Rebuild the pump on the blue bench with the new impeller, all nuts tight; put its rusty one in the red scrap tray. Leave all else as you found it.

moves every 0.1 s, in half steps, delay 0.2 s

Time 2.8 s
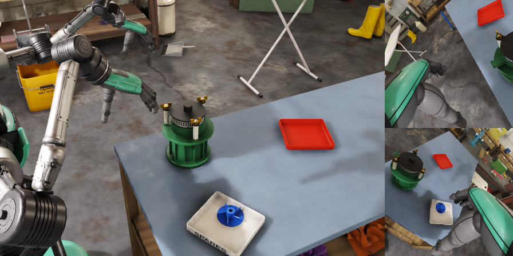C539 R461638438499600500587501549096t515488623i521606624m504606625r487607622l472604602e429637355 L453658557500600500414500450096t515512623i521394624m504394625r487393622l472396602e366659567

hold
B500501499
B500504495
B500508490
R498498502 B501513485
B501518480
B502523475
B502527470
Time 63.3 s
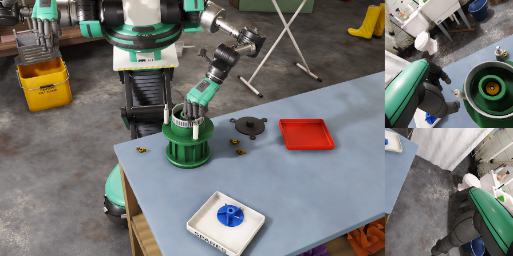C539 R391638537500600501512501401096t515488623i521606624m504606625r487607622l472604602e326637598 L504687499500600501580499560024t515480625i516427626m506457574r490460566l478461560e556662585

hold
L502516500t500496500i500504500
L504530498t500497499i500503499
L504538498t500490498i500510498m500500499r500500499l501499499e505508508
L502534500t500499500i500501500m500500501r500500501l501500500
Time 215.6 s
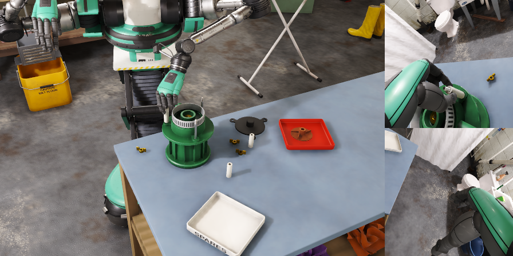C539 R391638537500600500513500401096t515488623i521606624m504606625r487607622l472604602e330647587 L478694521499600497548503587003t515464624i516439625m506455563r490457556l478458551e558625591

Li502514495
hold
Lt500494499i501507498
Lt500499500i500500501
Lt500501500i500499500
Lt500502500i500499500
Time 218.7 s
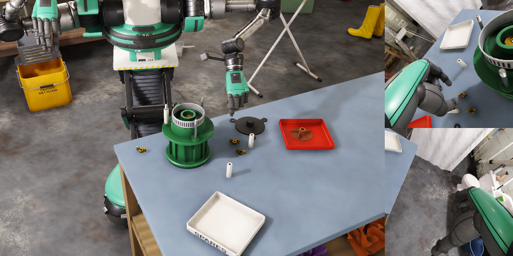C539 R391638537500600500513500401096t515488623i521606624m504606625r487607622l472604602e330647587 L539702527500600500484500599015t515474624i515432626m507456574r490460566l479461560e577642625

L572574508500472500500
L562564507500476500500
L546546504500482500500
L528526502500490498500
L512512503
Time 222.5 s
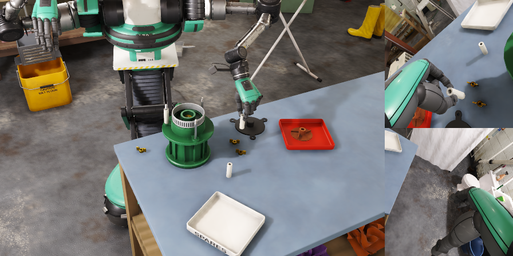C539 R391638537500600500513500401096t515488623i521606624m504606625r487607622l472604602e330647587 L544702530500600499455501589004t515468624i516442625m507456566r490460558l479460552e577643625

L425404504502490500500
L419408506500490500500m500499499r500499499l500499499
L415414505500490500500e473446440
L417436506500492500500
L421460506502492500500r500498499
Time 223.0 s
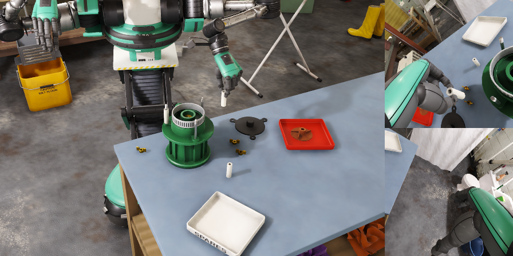C539 R391638537500600500513500401096t515488623i521606624m504606625r487607622l472604602e330647587 L525679531500600499447501585004t515468624i516442625m507455563r490459557l478458551e573633613

L431484505502494500500
L448494502500496500500
L470500502
hold
hold
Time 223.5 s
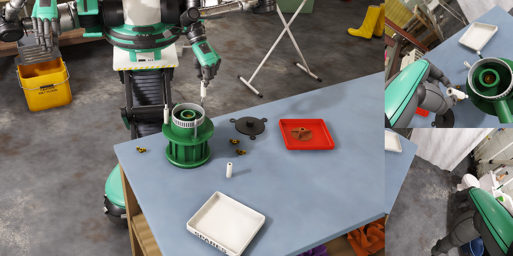C539 R391638537500600500513500401096t515488623i521606624m504606625r487607622l472604602e330647587 L509674532501600500443501582004t515468624i516442625m507455563r490457556l478458551e566627601

hold
L500502498502500500500
L500506496502500498500
L502508496502500496500
L502510498
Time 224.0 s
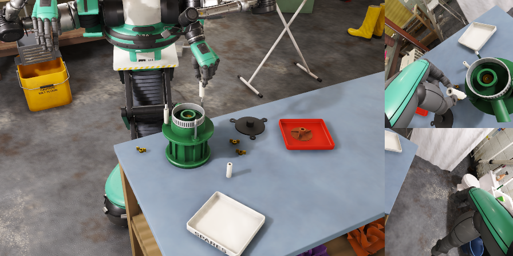C539 R391638537500600500513500401096t515488623i521606624m504606625r487607622l472604602e330647587 L509674532501600501443500582004t515468624i516442625m507455563r490457556l478458551e565627601

L500510500
L500510500
L500508500
hold
hold
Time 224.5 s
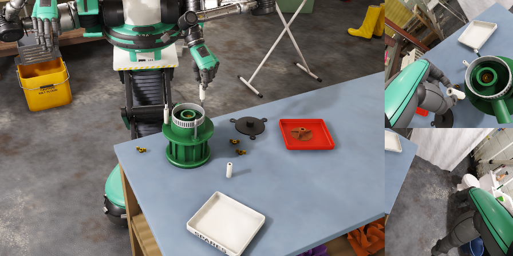C539 R391638537500600500513500401096t515488623i521606624m504606625r487607622l472604602e330647587 L510677532502600501443500582004t515468624i516442625m507455563r490457556l478458551e565627600

hold
L500518502e500500500
L500536502e500504498
L500552500
L500556500
L500556500
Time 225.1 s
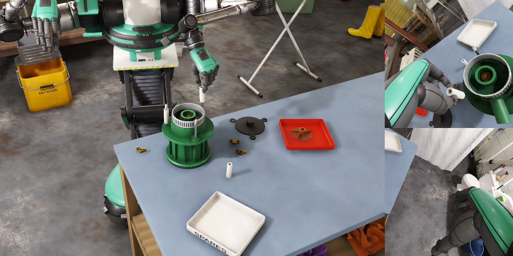C539 R391638537500600500513500401096t515488623i521606624m504606625r487607622l472604602e330647587 L510682532502600501443500582004t515468624i516442625m507455563r490457556l478458551e565628599

L498552502
L498538502
L498524502
L498512502
hold
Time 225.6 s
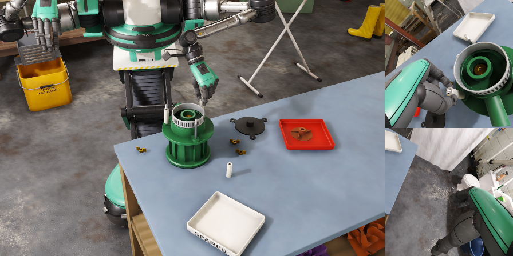C539 R391638537500600500513500401096t515488623i521606624m504606625r487607622l472604602e330647587 L510694532502600501443500582004t515468624i516442626m507455563r490457556l478458551e566633598

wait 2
Lt501494499i501507498
Lt500501500i500501500
Li500499500
Lt500502500i500499500
Lt500502500i500499499
Lt500503500i500498499
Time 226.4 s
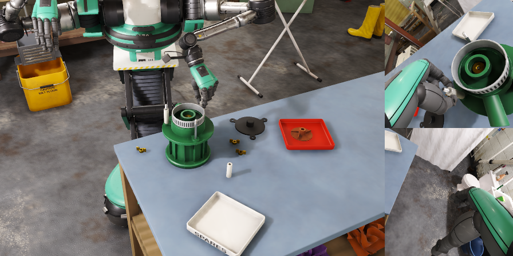C539 R391638537500600500513500401096t515488623i521606624m504606625r487607622l472604602e330647587 L510695532502600501443500582007t515469624i515439626m507455563r490457556l478458551e565633598

Lt500505500i499492499m500502503r500501504l500501503
Lm500501503
Li500495500m499501508r500502507l501502506
Li500499500
L502488500m500500503r499500503l500500503
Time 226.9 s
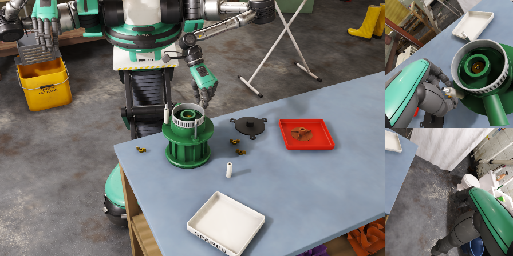C539 R391638537500600500513500401096t515488623i521606624m504606625r487607622l472604602e330647587 L509695532502600501443500582015t514474624i515432625m507456565r490458559l478459554e565633598

L502468500i500501500m500500502r500500502l500500502
L502448498500506500500m500500502r500500502l500500502e503478514
L502434494500518500500
L509434485500528500500m500500502r500500502
L516446471500532502500m500500502
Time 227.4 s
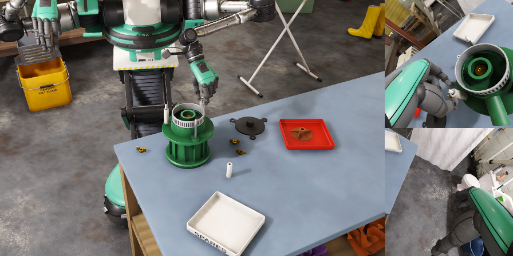C539 R391638537500600500513500401096t515488623i521606624m504606625r487607622l472604602e330647587 L510688532502600501445500584015t514474624i515431625m506457572r490459565l478461559e566630600

L528472454500534502500
L535502440500536502500
L537526437500538500500
L535540439498538500500
L533548442498540502500e504522500
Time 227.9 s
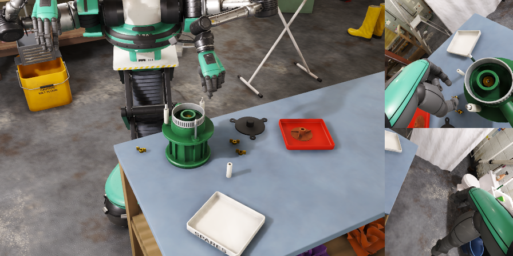C539 R391638537500600500513500401096t515488623i521606624m504606625r487607622l472604602e330647587 L515680521501600501472500596015t514474624i515432625m506457574r490459566l478460559e569632605

L532554444498540502500e500520494
L532556444500540502500e497518488
L530558446500538502500
L530558446500538502500
L528560448498540502500
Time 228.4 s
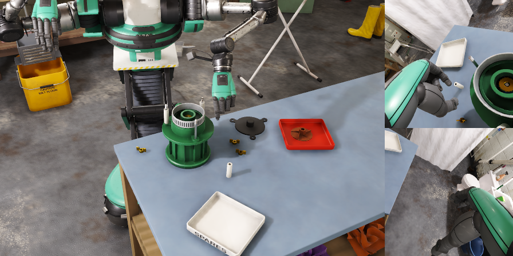C539 R391638537500600500513500401096t515488623i521606624m504606625r487607622l472604602e330647587 L524692507501600500506499600015t514474624i515432625m506457574r490459566l478460559e569637603

L528560448498540502500
L526564452500540500500
L523568456500538500500
L519572463500540500500
L516568473498536502500
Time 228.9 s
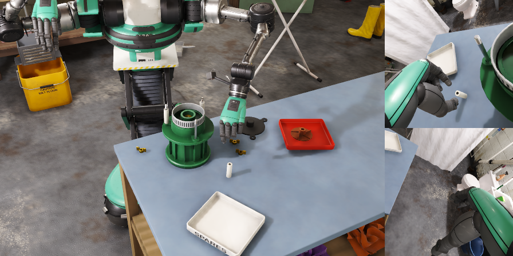C539 R391638537500600500513500401096t515488623i521606624m504606625r487607622l472604602e330647587 L531707494500600501539499592015t514474624i515432625m506457574r490459566l478460559e564646593

L512558481498530502500
L507538490498520500500
L502516496
L500502500
hold
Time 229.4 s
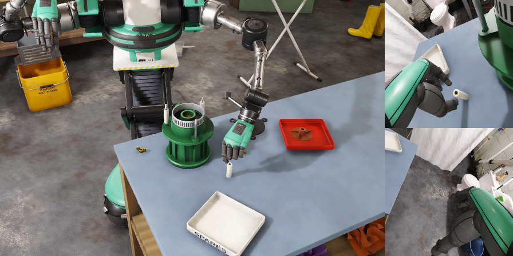C539 R391638537500600500513500401096t515488623i521606624m504606625r487607622l472604602e330647587 L534721488499600500561500579015t514474624i515432625m506457574r490459566l478460559e558655587

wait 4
L500498500
hold
hold
hold
L502514500e496500494
L502530498
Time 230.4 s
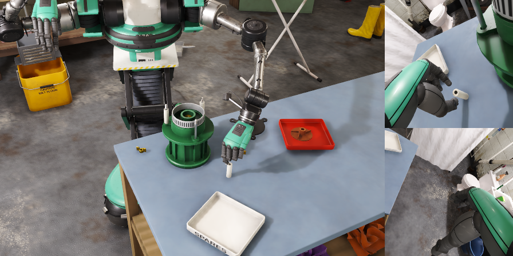C539 R391638537500600500513500401096t515488623i521606624m504606625r487607622l472604602e330647587 L534721488500600500561500579015t514474624i515432625m506457574r490459566l478460559e558655587

L502536498
L500532500
L500520502
L500508502
hold
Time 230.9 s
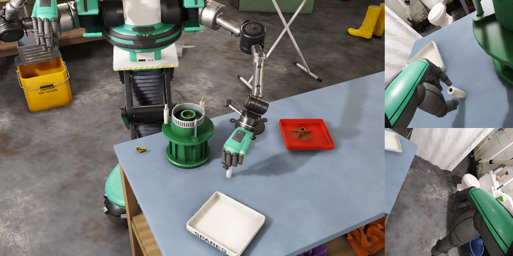C539 R391638537500600500513500401096t515488623i521606624m504606625r487607622l472604602e330647587 L534728488500600500561500579015t514474624i515432625m506457574r490459566l478460559e557658586

hold
L500500500t501497500i500504500
hold
Li500504500
Lt500497500i500504500
Li500504500
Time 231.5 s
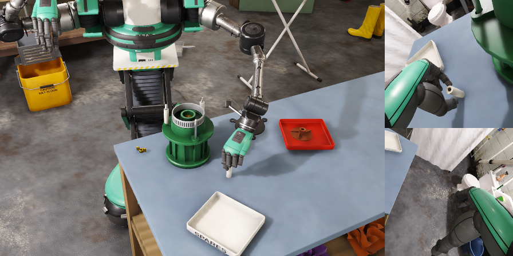C539 R391638537500600500513500401096t515488623i521606624m504606625r487607622l472604602e330647587 L534728488500600500561500579011t515472624i515435625m506457574r490459566l478460559e557658586

Li500504500
Lt500498500i501504500
Lt500497500i501504500
Li500503500
Li500504498r500500499
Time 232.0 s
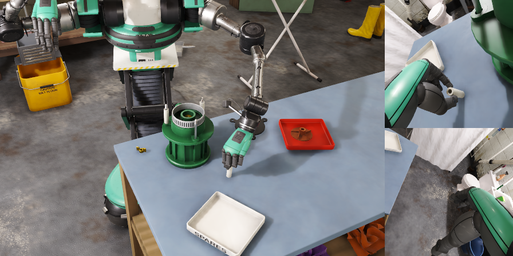C539 R391638537500600500513500401096t515488623i521606624m504606625r487607622l472604602e330647587 L534728488500600500561500579006t515469624i516440626m506457574r490459566l478460559e557658586

Lt501492498i501509497m500500497r500500497l500500498
Lt501487496i502513495l501500497
L500490500m500500497r500500497
L500472500t501486496i502513496m500500497r500500497l501499498
L494448504500504500500m500500497l500500498
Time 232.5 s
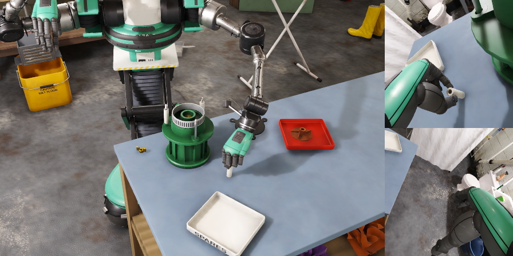C539 R391638537500600500513500401096t515488623i521606624m504606625r487607622l472604602e330647587 L534728488500600500561500579004t515468624i516442625m506457571r490459563l479460557e557658586

L483428507502508500500m500500497r500500497l500500498
L471414510500512500500m500500497l500500498e510458505
L463404511500512498500m500500497r500500497l500499498
L459400515500512498500
L457400517502514500500m500500497r500499498l500499498
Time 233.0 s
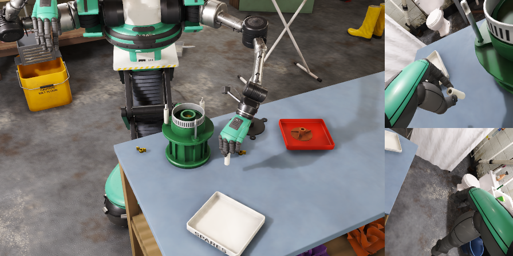C539 R391638537500600500513500401096t515488623i521606624m504606625r487607622l472604602e330647587 L529710490500600500566500575004t515468624i516442625m507456566r490459559l479460554e560649587

L457400517502514500500
L455402517500514500500e498460502
L450404518500514500500t502487496m500499499r499499499l500499499
L450410520502514500500
L448424518502512500500
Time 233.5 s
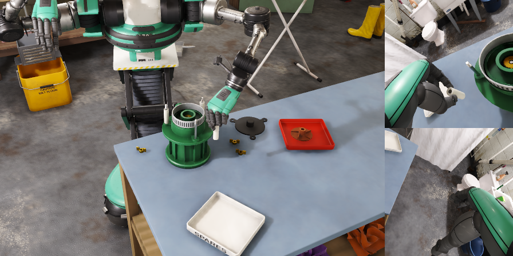C539 R391638537500600500513500401096t515488623i521606624m504606625r487607622l472604602e330647587 L518685494501600500574500567004t515468624i516442625m507456563r490458557l478458551e560640588

L451446516500510500500
L455470517500508500500
L461488517500506502500
L471498512e498494498
L485500507e498492498
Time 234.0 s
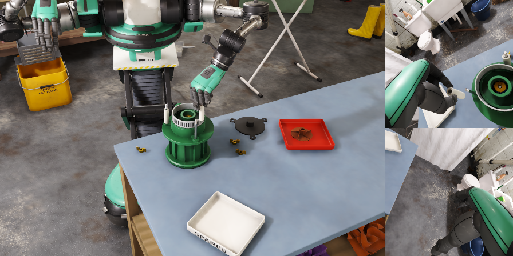C539 R391638537500600500513500401096t515488623i521606624m504606625r487607622l472604602e330647587 L506673499501600500580499560004t515468624i516442625m507455563r490458557l478458551e558636587

L496500502
hold
hold
hold
hold
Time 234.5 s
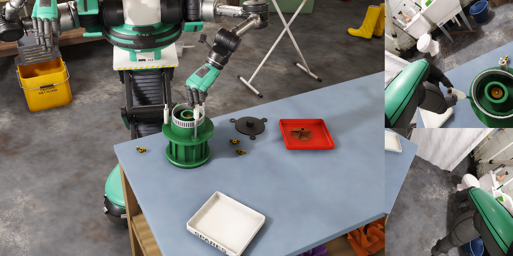C539 R391638537500600500513500401096t515488623i521606624m504606625r487607622l472604602e330647587 L504674499500600500580500560004t515468624i516442625m507455563r490458557l478458551e558635587

L498502498502502500500
L498506498
L496508498
L498508500
L500508500
L502508500
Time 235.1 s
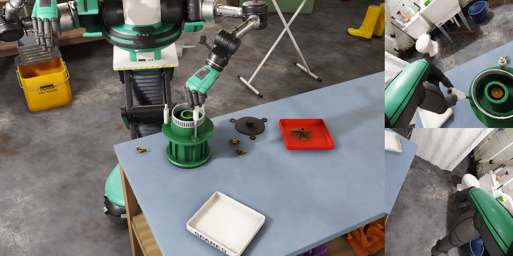C539 R391638537500600500513500401096t515488623i521606624m504606625r487607622l472604602e330647587 L504675499500600501581499559004t515468624i516442625m507455563r490458557l478458551e557635586

L500506500
hold
hold
hold
L500516502
L500536502
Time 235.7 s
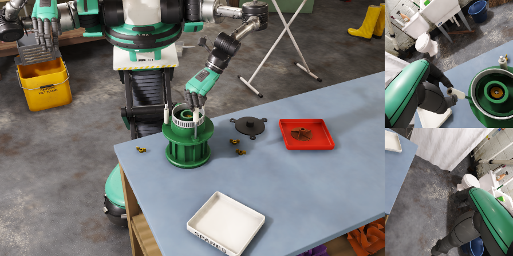C539 R391638537500600500513500401096t515488623i521606624m504606625r487607622l472604602e330647587 L504676499500600501581499559004t515468624i516442625m507455563r490458557l478458551e557636586

L502552502
L502556500
L500556502
L500552502
L500538502e500508498
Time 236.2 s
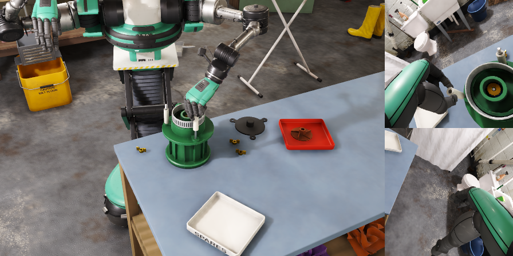C539 R391638537500600500513500401096t515488623i521606624m504606625r487607622l472604602e330647587 L504688499500600501581499559004t515468624i516442625m507455563r490458557l478458551e558641587

L500524502
L500510502
hold
hold
hold
